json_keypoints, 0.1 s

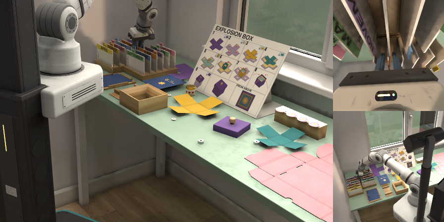R 782 143 64, 17 39 -90, -91 42 1, 20. Base. Camera -1118 -1030 713, 81 43 -40, 47 -88 3
{"arm": {"points": [761.4, 96.5, 172.1, 799.8, 135.0, 63.2, 763.3, 152.0, 63.8]}, "base": [0.0, 0.0, 0.000]}

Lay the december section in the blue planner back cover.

{"arm": {"points": [761.5, 97.0, 165.5, 800.2, 135.4, 56.7, 763.7, 152.5, 57.2]}, "base": [-0.1, 0.0, 0.000]}
